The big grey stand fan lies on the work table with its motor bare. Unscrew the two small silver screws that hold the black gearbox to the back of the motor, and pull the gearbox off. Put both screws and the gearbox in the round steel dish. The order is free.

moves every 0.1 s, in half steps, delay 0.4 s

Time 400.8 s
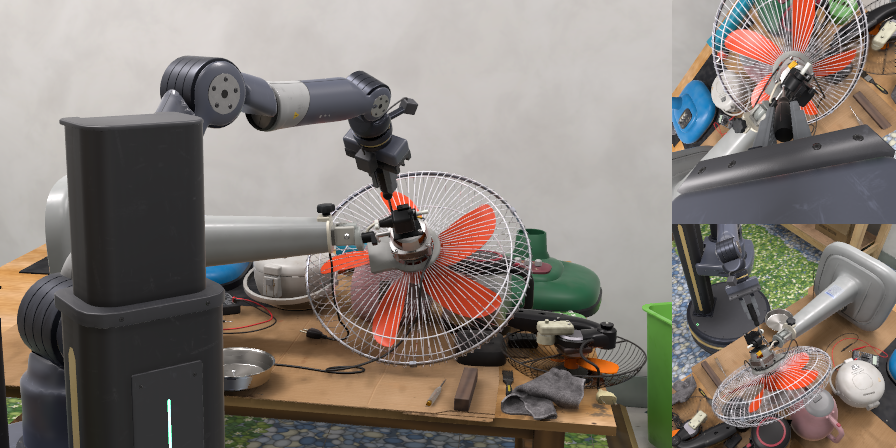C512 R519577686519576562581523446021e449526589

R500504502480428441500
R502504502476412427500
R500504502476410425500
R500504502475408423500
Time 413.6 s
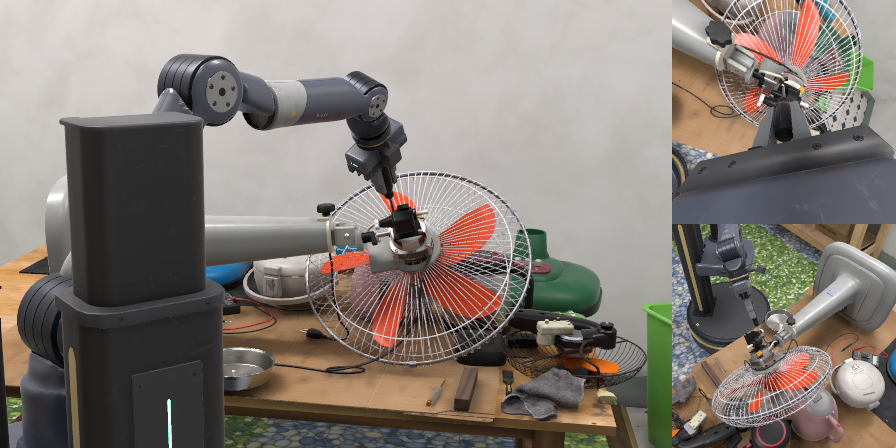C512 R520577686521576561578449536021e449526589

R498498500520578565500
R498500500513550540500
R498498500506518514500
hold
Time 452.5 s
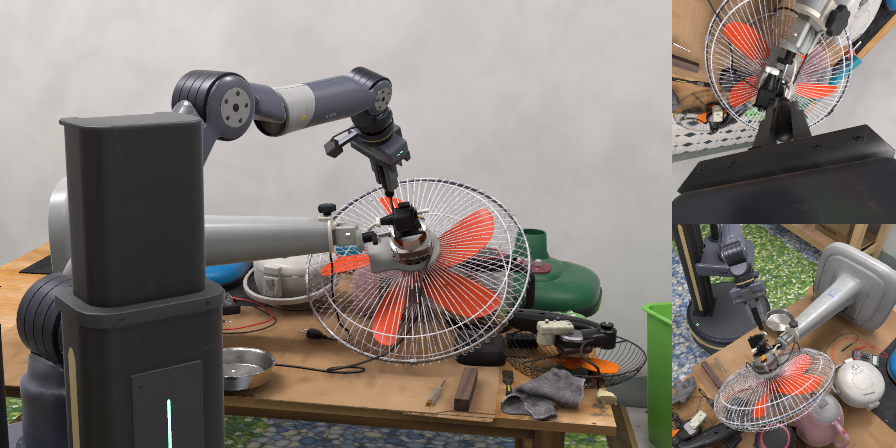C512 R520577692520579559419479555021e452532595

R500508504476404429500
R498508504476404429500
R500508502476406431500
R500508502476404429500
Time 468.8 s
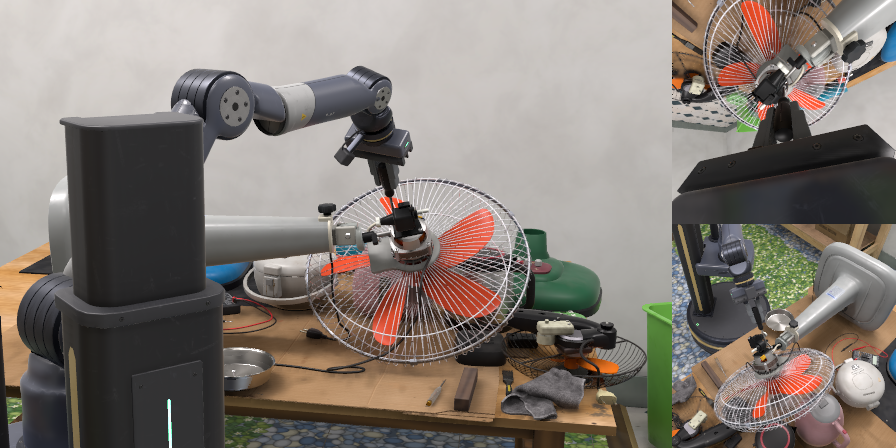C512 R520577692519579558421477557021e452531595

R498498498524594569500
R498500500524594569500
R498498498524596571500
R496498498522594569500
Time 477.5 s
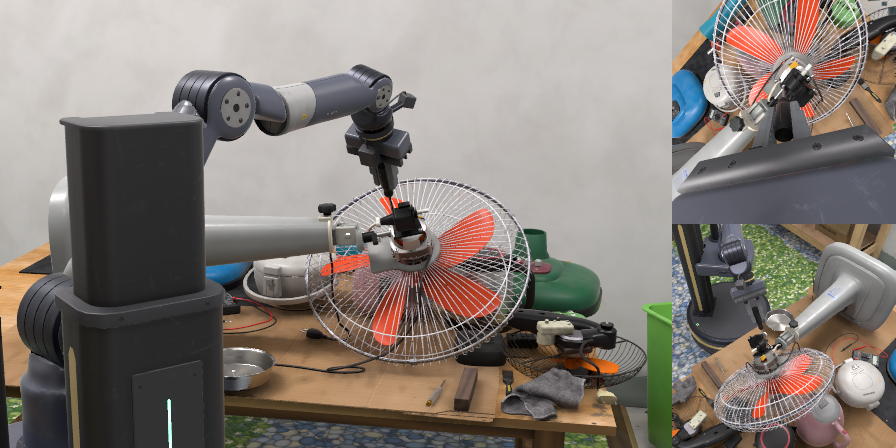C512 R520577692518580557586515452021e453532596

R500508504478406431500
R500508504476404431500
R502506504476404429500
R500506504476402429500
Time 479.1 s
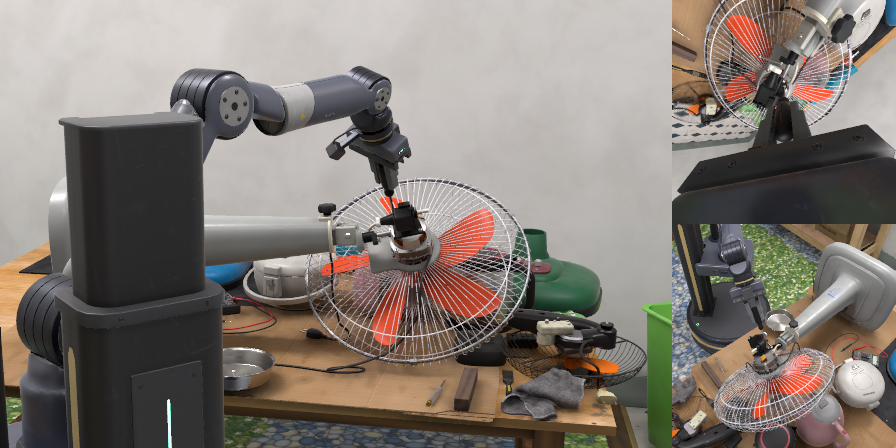C512 R520577692519578559413486547021e452531595

R500508504476406429500
R500508504476406429500
R500508504476402427500
R500508504476406429500
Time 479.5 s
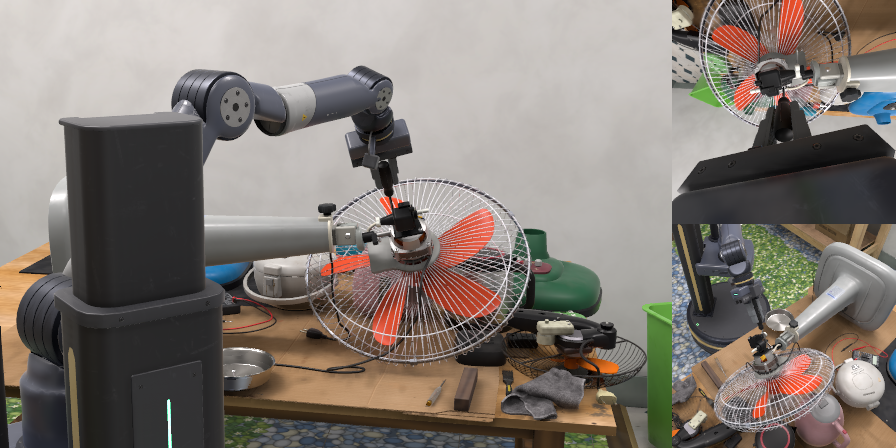C512 R520577692518578559410538478021e453532595

R500508504476404429500
R502508504478406431500
R502508502480410435500
R500508504487442458500
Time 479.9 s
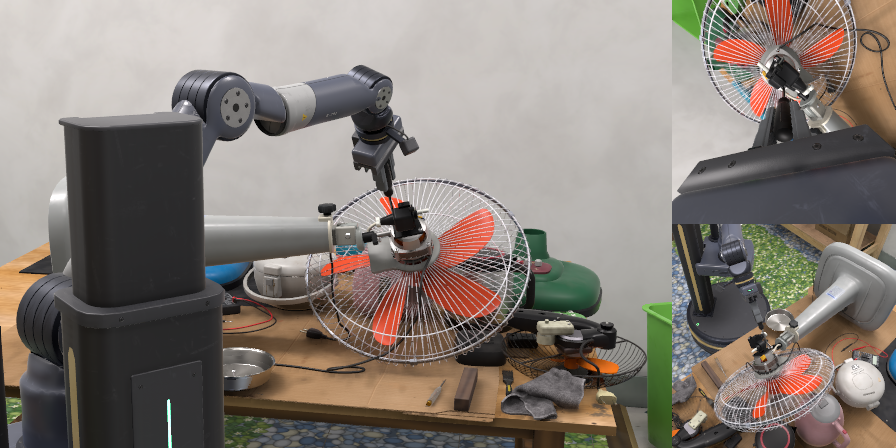C512 R520577692518579558475561425021e453532596

hold
hold
hold
R500502502
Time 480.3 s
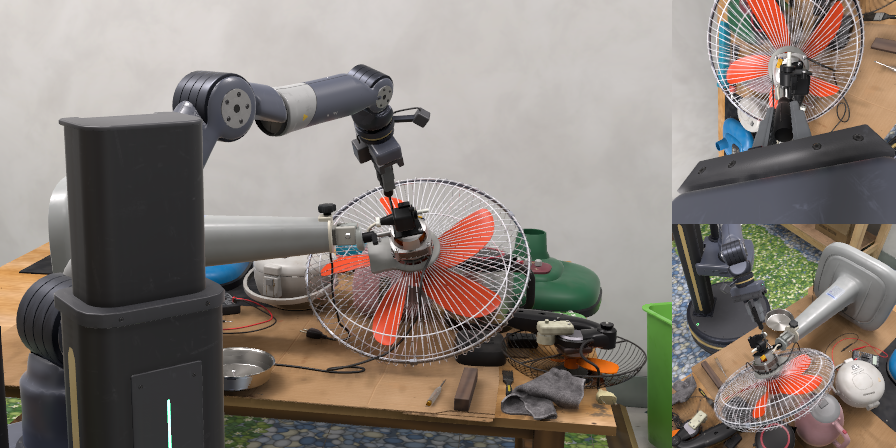C512 R520577692518580558553542426021e453532596

R500498500502506504500
R500498500509538528500
R500498500518574555500
R498498500522590565500
R498498500522594567500
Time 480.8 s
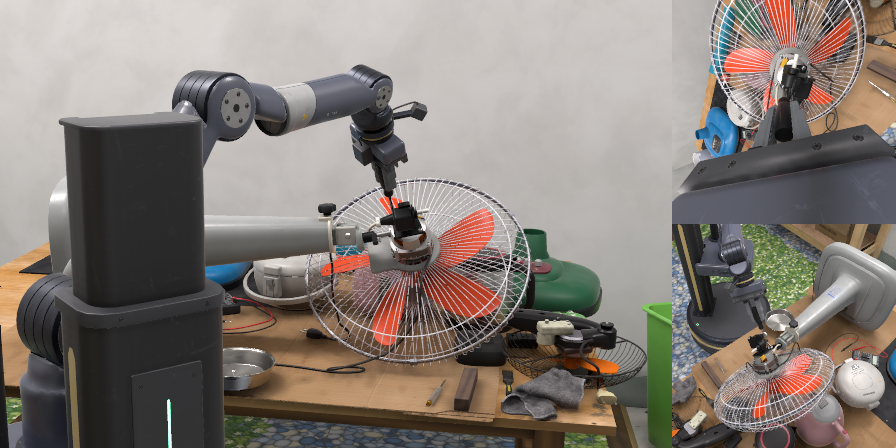C512 R520577692518580558556540427021e453532596

R500498500522594569500
R500498498522594569500
R500498498522594569500
R500496500524596569500
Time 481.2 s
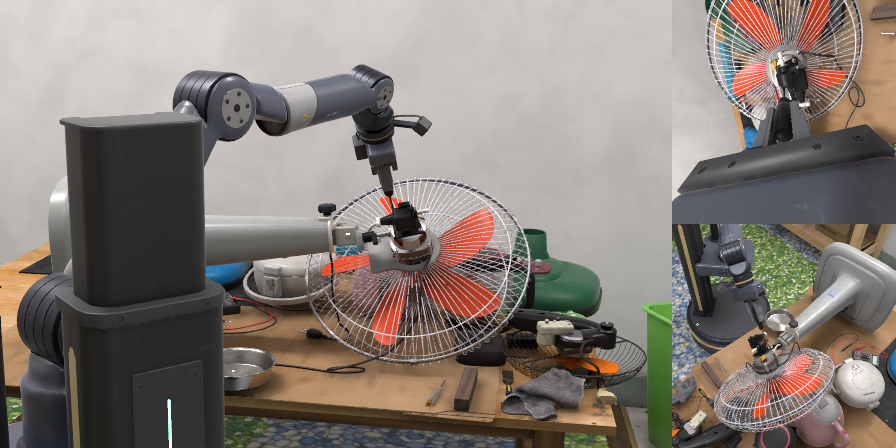C512 R520577692518579558492560421021e453532595

R500496500524596569500
R498498498522594569500
R498498498522592569500
R500498498524594569500
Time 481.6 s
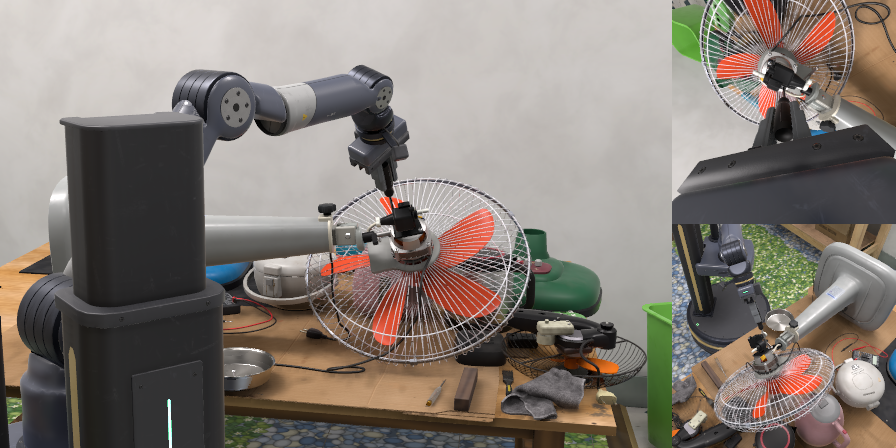C512 R520577692518579559419546464021e453532595

R500498498524596571500
R498498498522596571500
R498498498522594569500
R498500498524596569500
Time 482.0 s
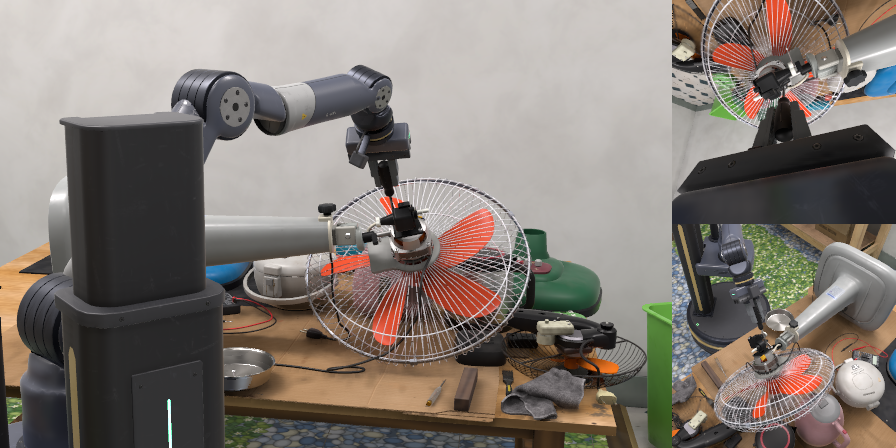C512 R520576692519579559406497534021e452532595

R498500498524596569500
R498498498522596569500
R498498498522596571500
R498498500524594567500
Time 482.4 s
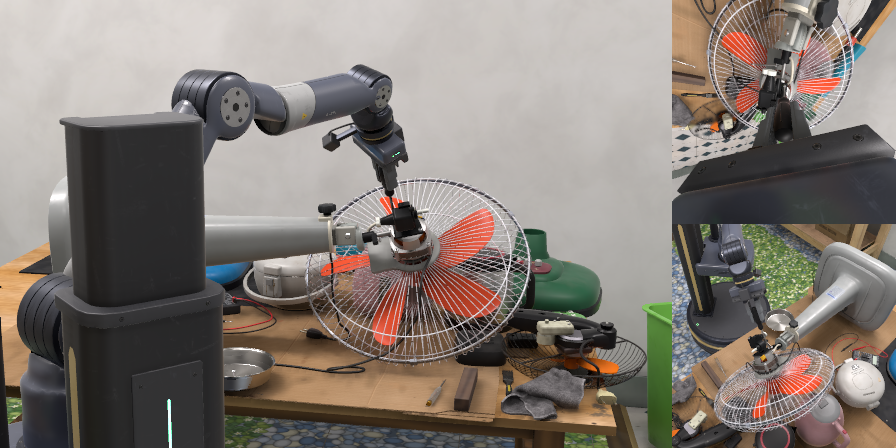C512 R520577692519579558464451579021e452532595

R498498498524596569500
R496498498524596569500
R498498500524596569500
R498498500524594569500
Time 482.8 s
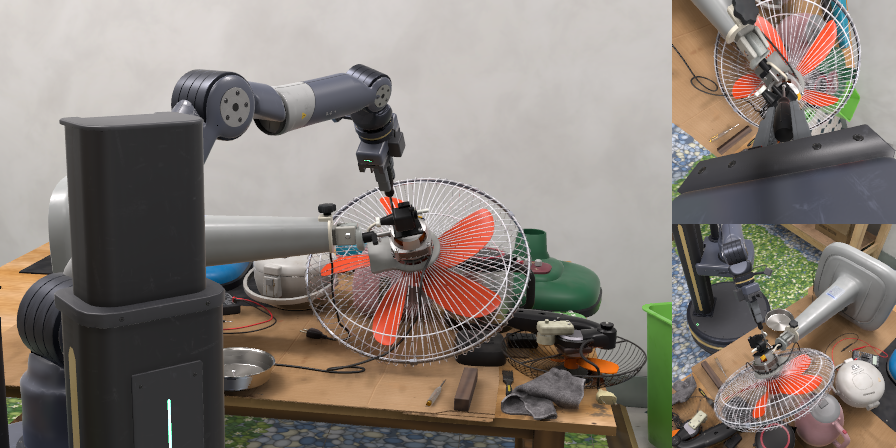C512 R520577691519580557549442565021e452532595

R498498500522594569500
R498498498520588565500
R498500500513554540500
R498498498505522516500
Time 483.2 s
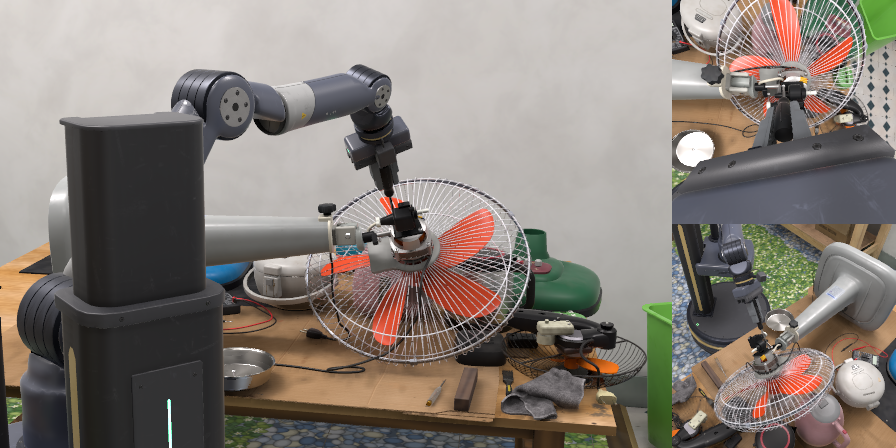C512 R520577692519580557597476501021e453532595

R498498498
hold
R498500500
R498504502
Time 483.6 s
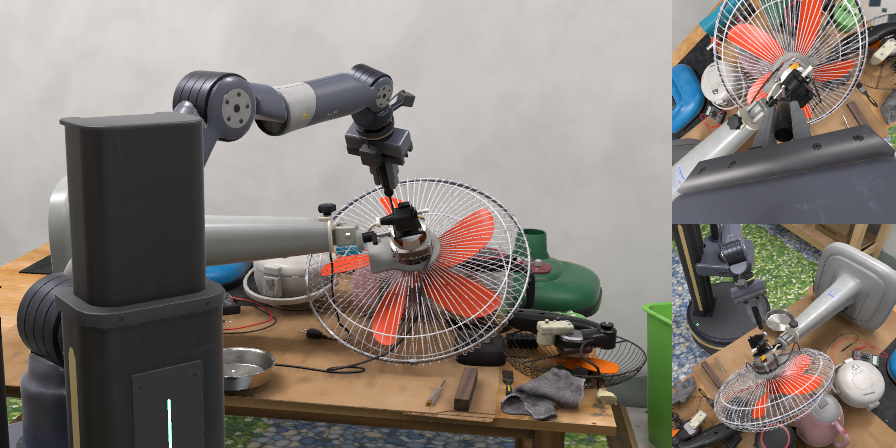C512 R520577692518580557586515452021e453532596

R500506504498494494500
R500508504491460472500
R500508504484424445500
R500508504478408433500
R500508504476404429500
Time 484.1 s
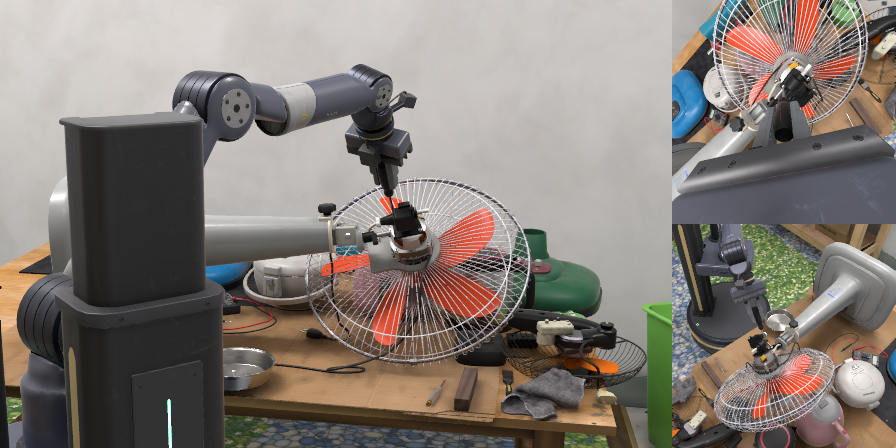C512 R520577692518580557587514453021e453532596

R500508504476404431500
R502508504476404431500
R502508504476404431500
R500508504476404431500
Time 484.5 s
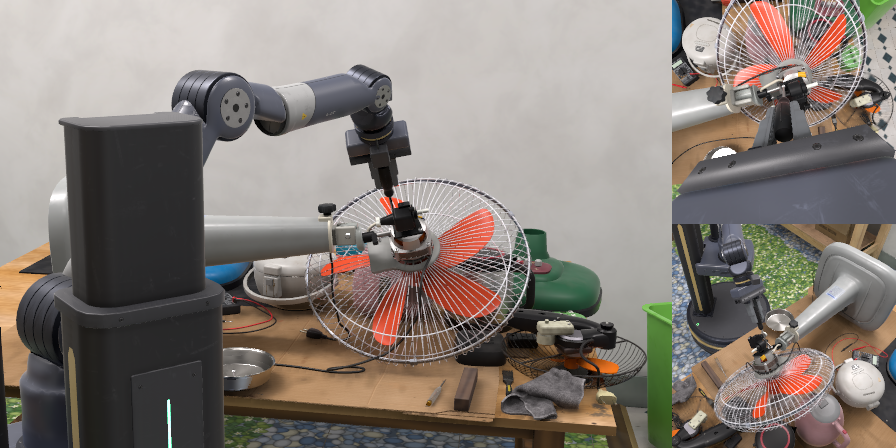C512 R520577692519580557594467514021e453532596

R500508504476404429500
R500508504476402429500
R500508504476402429500
R500508504476406431500
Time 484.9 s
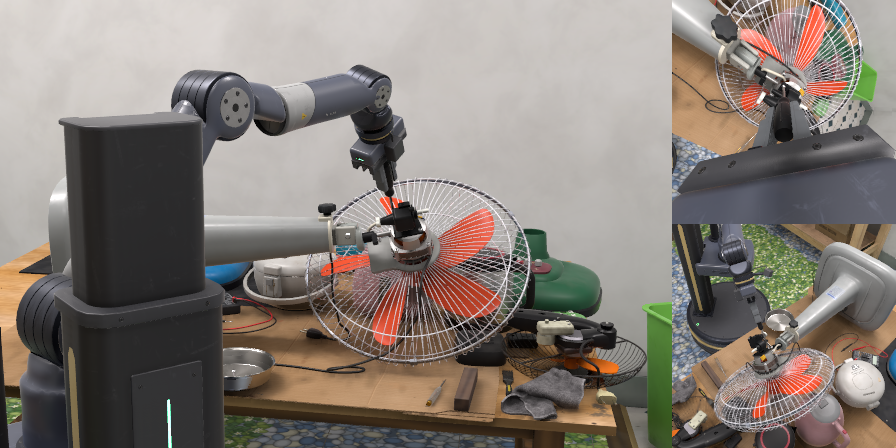C512 R520577692520579558536439571021e452532595

R500508504476406429500
R500508504474402427500
R500508504476404429500
R500508504476404429500
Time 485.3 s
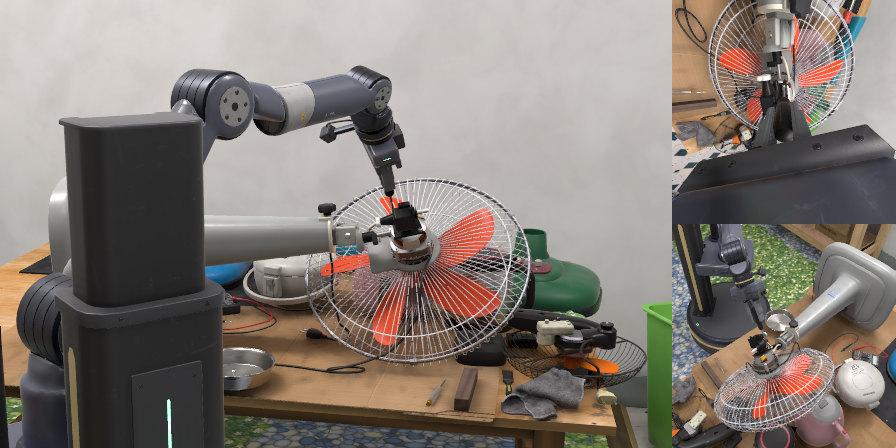C512 R520577692520579559452456576021e452531595

R500508504476404429500
R500508504476406429500
R500508504476406431500
R500508504476404429500
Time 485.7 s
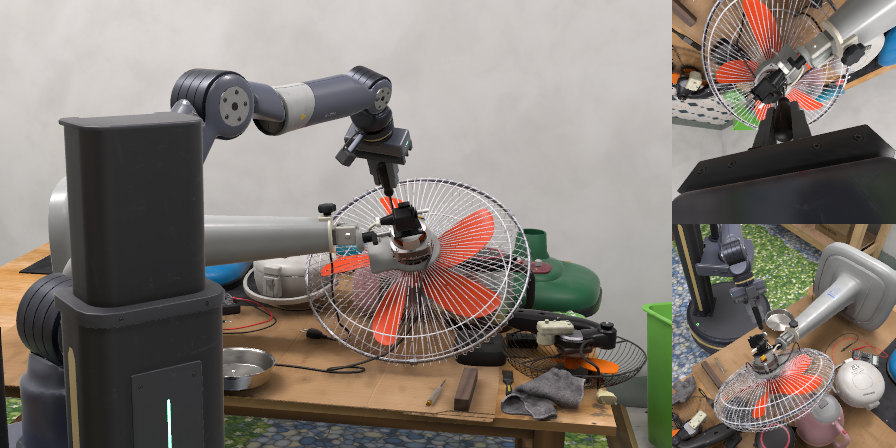C512 R520577692519578559403506523021e452531595

R500508504476406429500
R500508504476404427500
R502508504478406431500
R502508504476402429500
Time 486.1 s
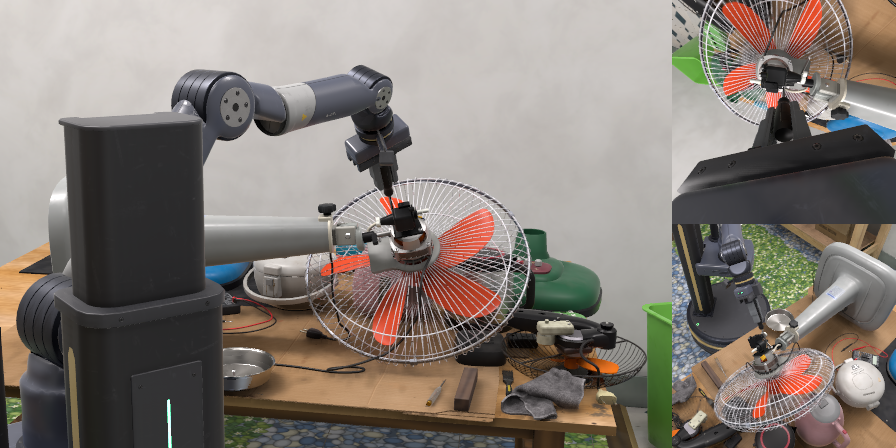C512 R520577692518579559427551454021e453532595

R500508504478404429500
R500508504480410433500
R500508504487442458500
hold
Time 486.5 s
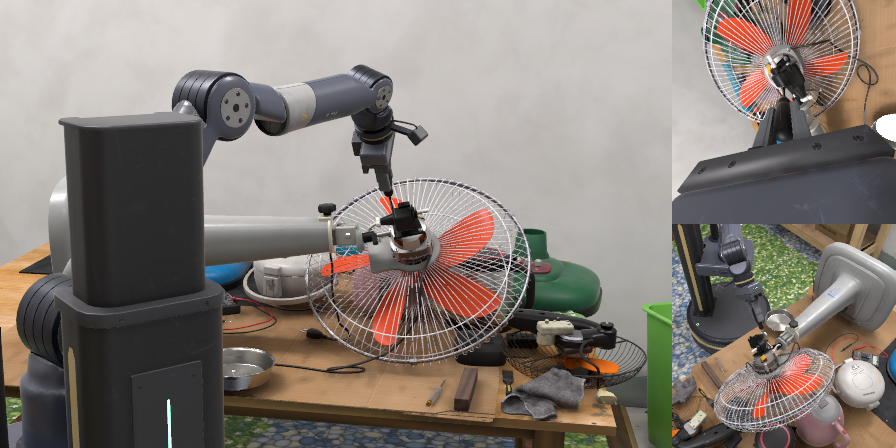C512 R520577692518580558507558419021e453532596

hold
hold
R500502502
R500498500502506504500
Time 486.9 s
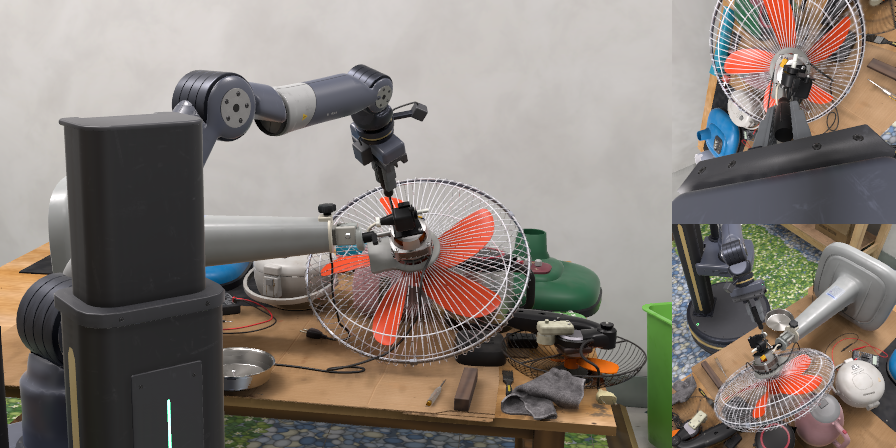C512 R520577692518580558556540428021e453532595

R500498500509538528500
R498498500518574553500
R498498500522592567500
R498498500522596569500
R500496500522596571500
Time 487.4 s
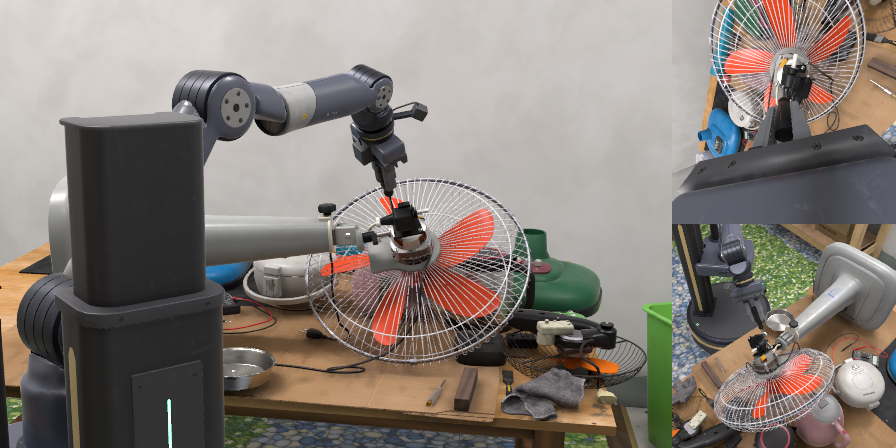C512 R520577692518580558544546423021e453532595

R500496500524594569500
R500498498524594569500
R500498498524596571500
R500498498522594569500
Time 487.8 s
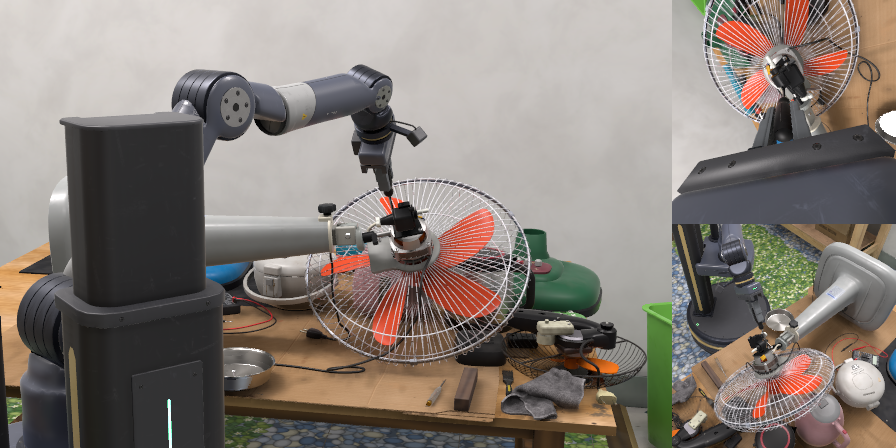C512 R520576692518579558460560431021e453532595

R500498498522596569500
R498498500522594567500
R498498500524594569500
R498498498524596571500
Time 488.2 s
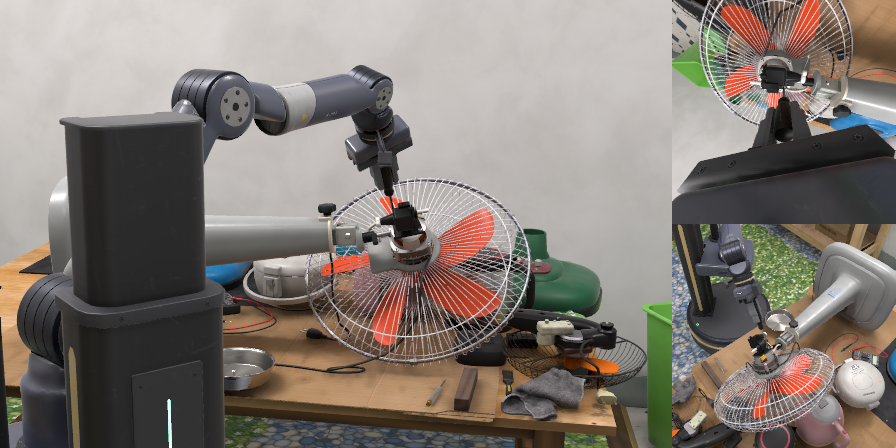C512 R520576692519579559405529491021e453532595

R500498498524594569500
R500498498524596569500
R498498498522594569500
R496498498522594569500
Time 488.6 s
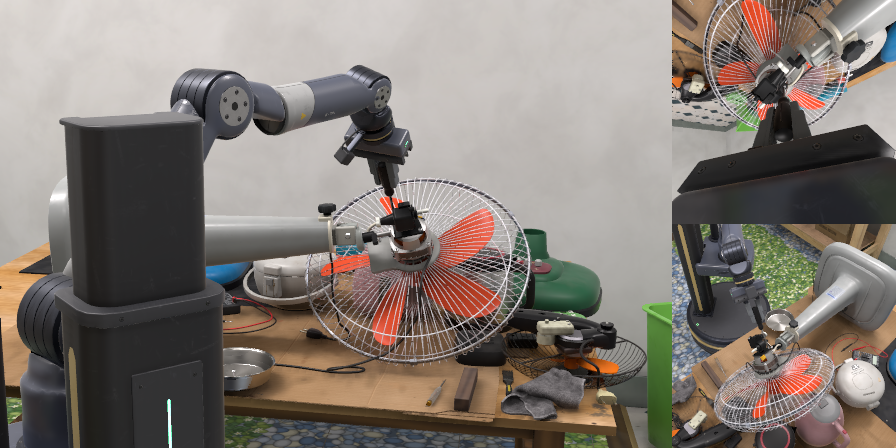C512 R520576692520579558421477557021e452531595

R498500498524594569500
R498500498524594569500
R498498498524594569500
R498498498524596569500
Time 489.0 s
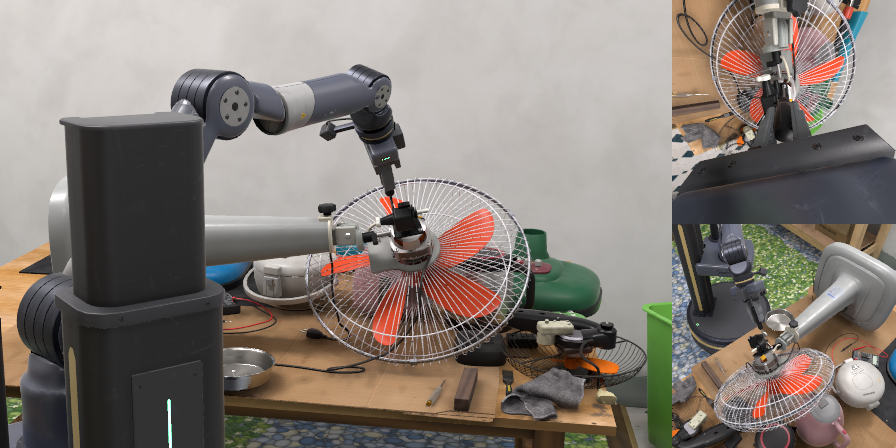C512 R520577692520579557497442581021e452532595

R498498498524596569500
R498498500522596571500
R498498500522596571500
R498498500522594569500
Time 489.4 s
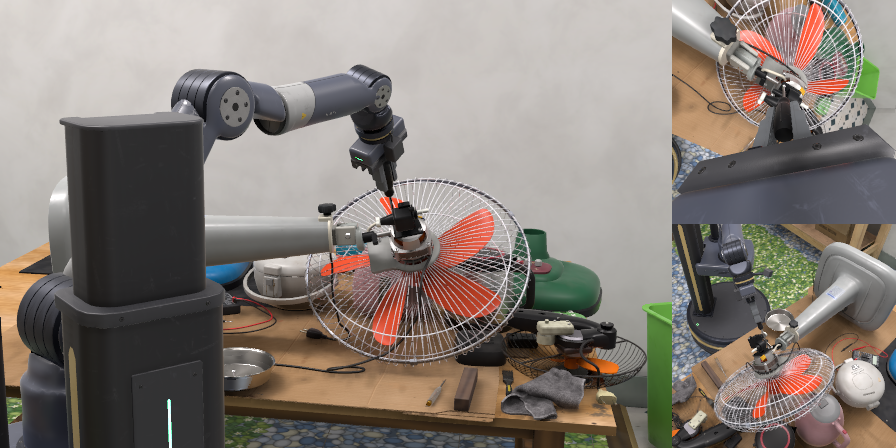C512 R520577691519580557574450545021e452532595

R496498498522590565500
R498498498513554538500
R498498500506518512500
hold
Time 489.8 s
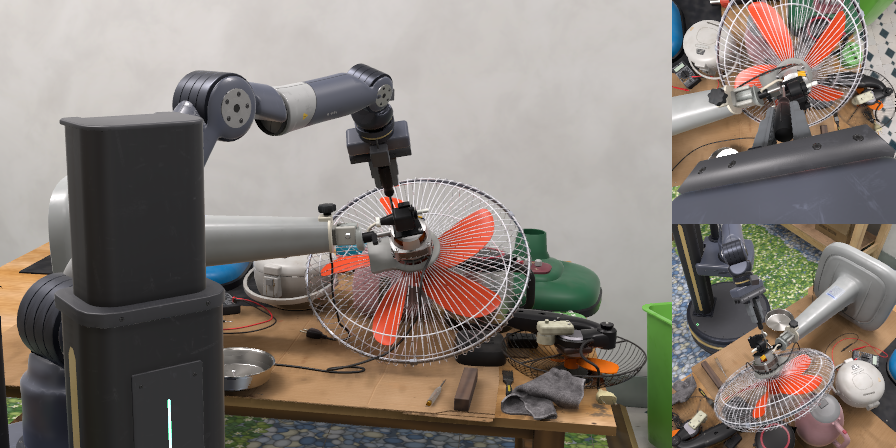C512 R520577692518580557596497474021e453532596

R498498498500500500500
R498498498
hold
R498504502
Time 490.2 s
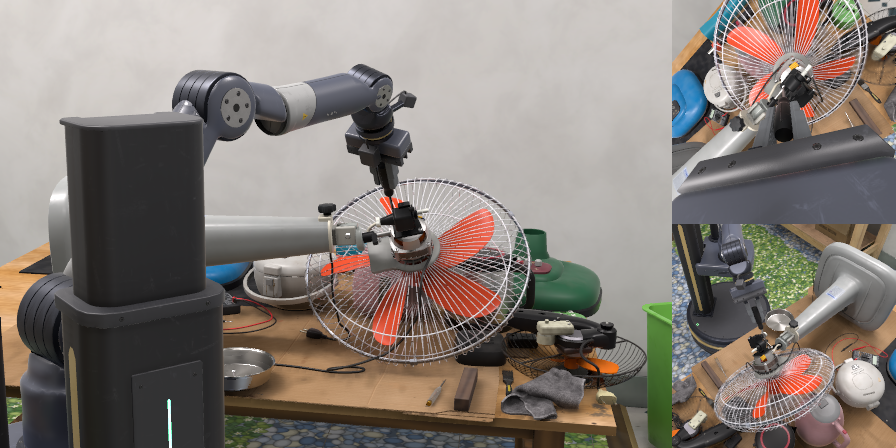C512 R520577692518580558586515452021e453532595

R500508504498494496500
R500508504491462472500
R500508504482424445500
R500508504478408433500
R500508504476404429500
R500508504476404429500
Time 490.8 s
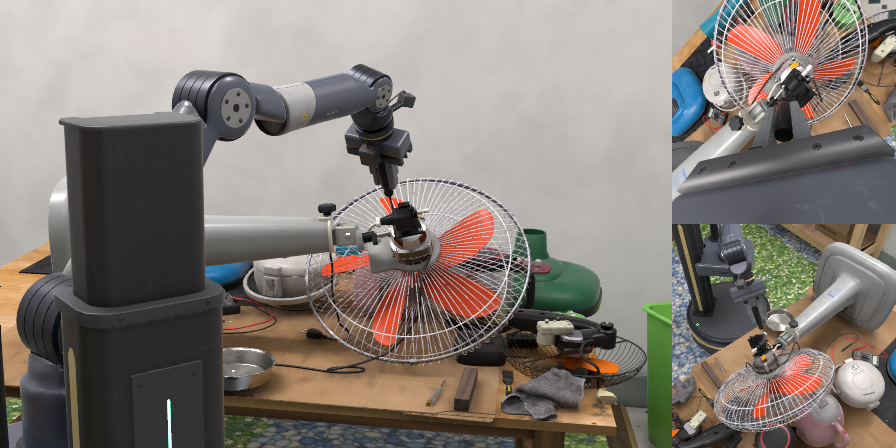C512 R520577692518580558592506462021e453532596

R502508504476406431500
R502508504476404431500
R502508504476404431500
R500508504476406431500
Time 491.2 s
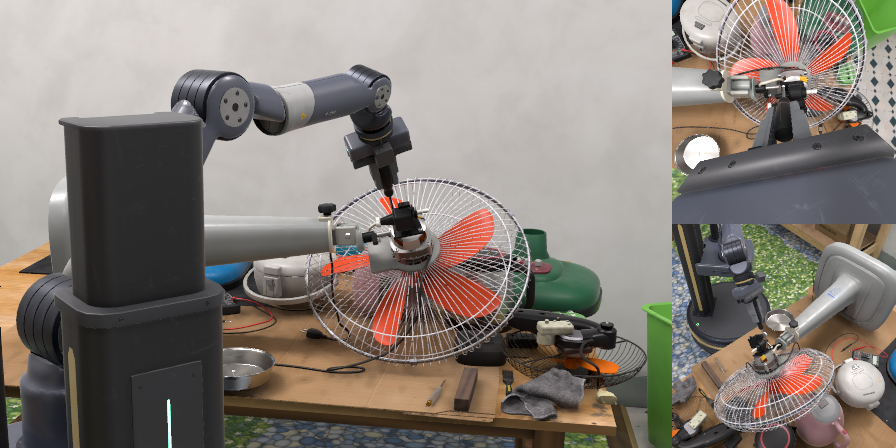C512 R520577691520579557585457531021e452532595

R500508504476404429500
R500508504476404429500
R500508504476404429500
R500508504476406431500
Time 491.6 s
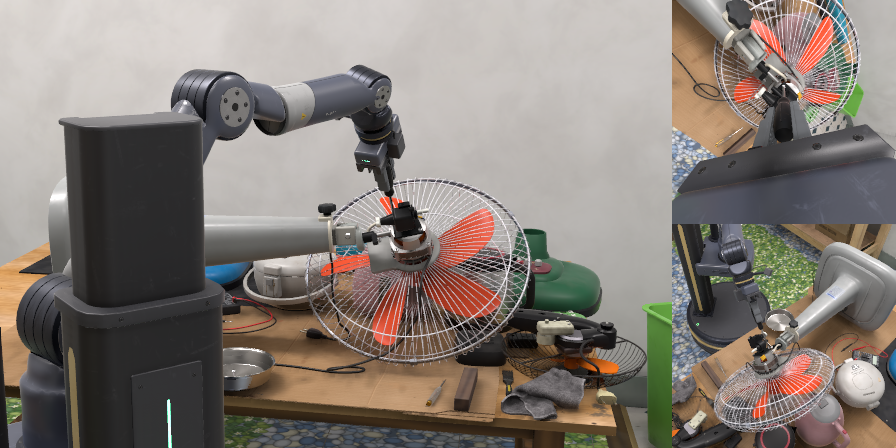C512 R520577692520579558515439578021e452532595

R500508504474404429500
R500508504476406431500
R500508504476404429500
R500508504476406429500
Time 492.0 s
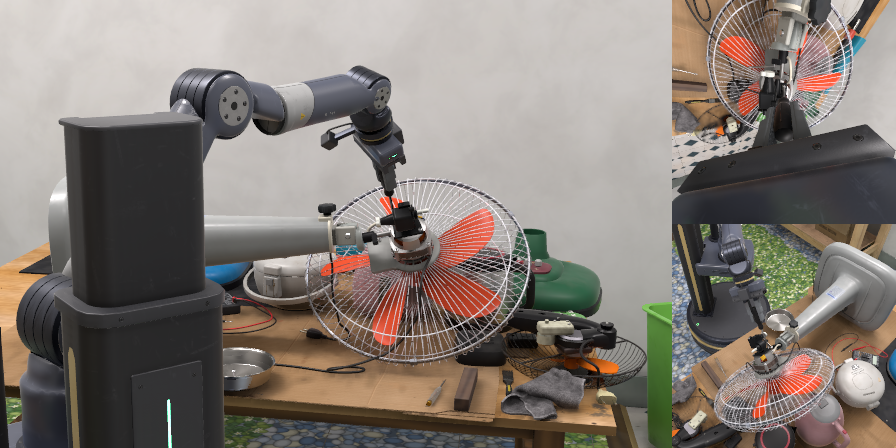C512 R520577692520578559433467566021e452531595

R500508504476406429500
R500508504476404429500
R500508504476404429500
R500508504476404429500
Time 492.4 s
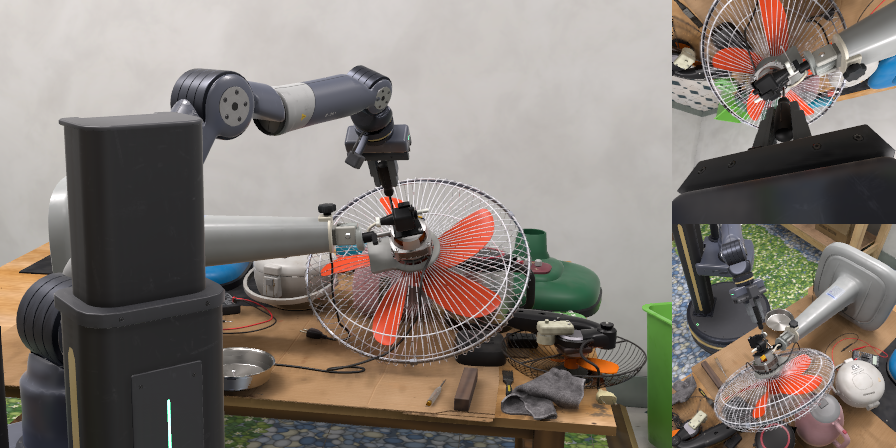C512 R520576692519578559402519506021e452531595

R500508504476404429500
R500508504476402429500
R500508504476404429500
R500508504476402429500
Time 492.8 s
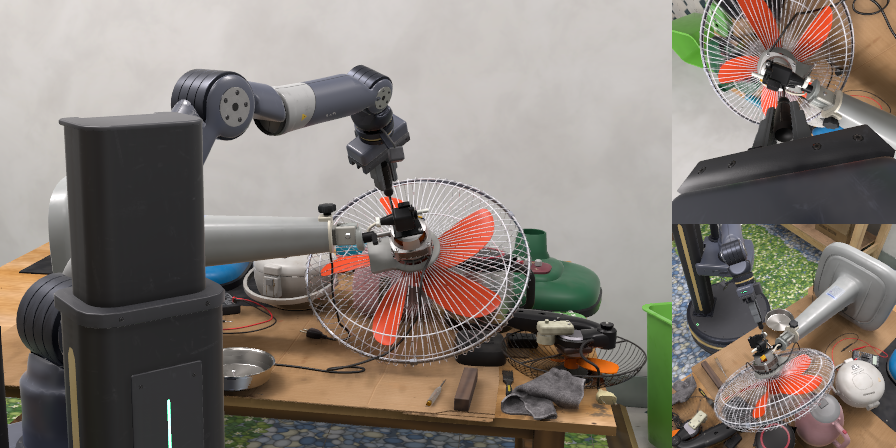C512 R520576692518579559444557440021e453532595

R500508502480412435500
R500508502487442458500
R500508504
hold
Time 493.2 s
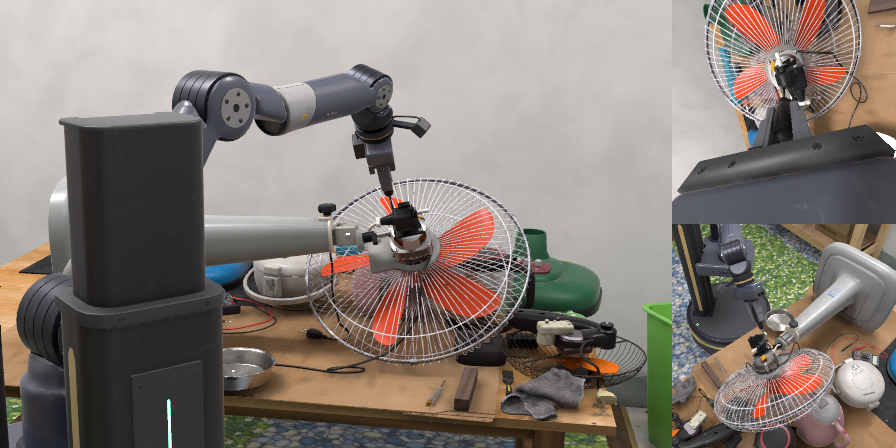C512 R520577692518580558528552419021e453532596

hold
R500504502
R498498500502506504500
R498498500509538528500
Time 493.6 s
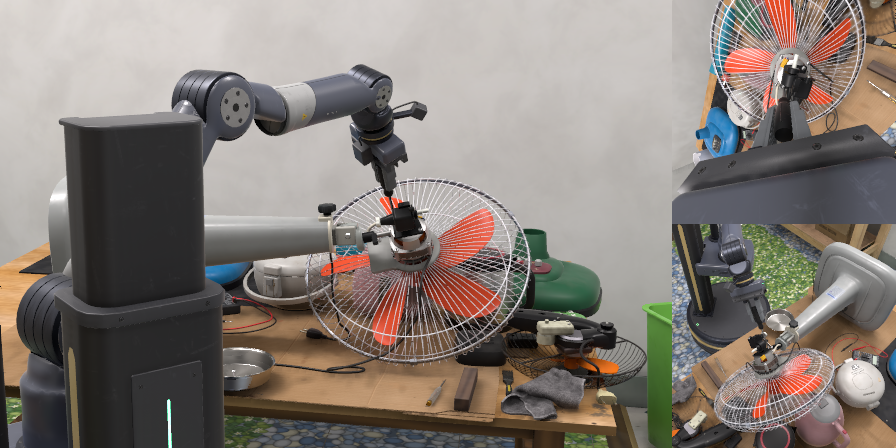C512 R520577692518580558556540428021e453532595

R498498500518574555500
R500498500522592567500
R500498500522596569500
R500498498522594569500
R500498498524596569500
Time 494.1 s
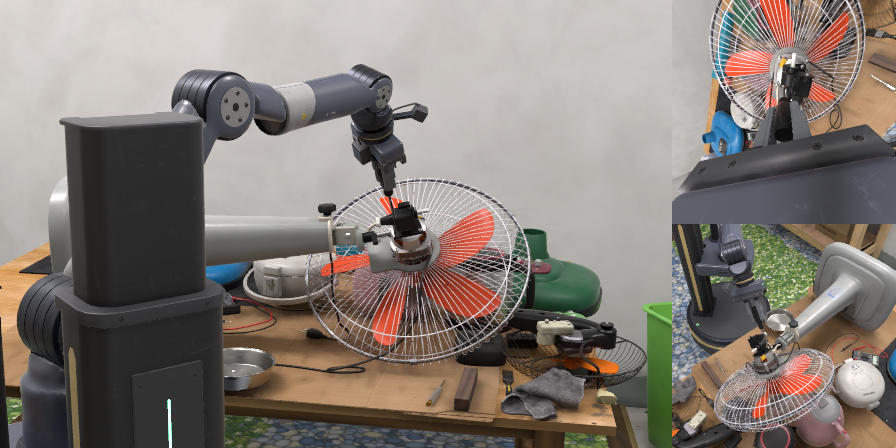C512 R520577692518579558535550421021e453532595

R500496500524596571500
R498496500522596571500
R500498498522594569500
R500498498524594569500
